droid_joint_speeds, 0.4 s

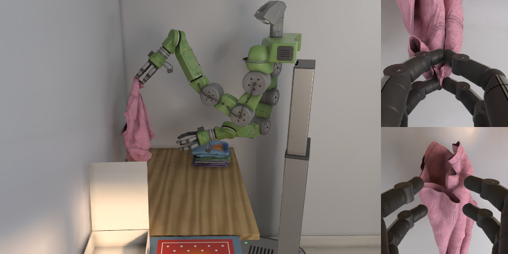R joints -67 -4 13 97 102 70 129, 452 200 229, 92 27 -28, -29 96 -1, 44, tips 18 -30 147, 18 30 147, -18 30 147, -18 -29 146. L joints -1 20 86 46 34 -143 -34, 620 277 566, 61 34 -72, -31 93 18, 0, tips 19 3 147, 18 -6 148, -18 -11 145, -18 4 146. Torso joints 785. Base. Camera -151 1783 910, 31 -89 -33, -95 -33 -1

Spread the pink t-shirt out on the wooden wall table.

[0.07, 0.25, -0.04, -0.23, -0.17, -0.06, 0.15, 0.67, 0.000, 0.004, -0.003, 0.000, -0.002, 0.000, 0.000, -0.002, 0.000, 0.000, 0.001, 0.003, 0.00, 0.00, 0.00, 0.00, 0.00, 0.00, 0.00, 1.00, 0.000, 0.000, 0.000, 0.000, 0.000, 0.000, 0.000, 0.000, 0.000, 0.000, 0.000, 0.000, 0.000, 0.000, 0.000, 0.000]
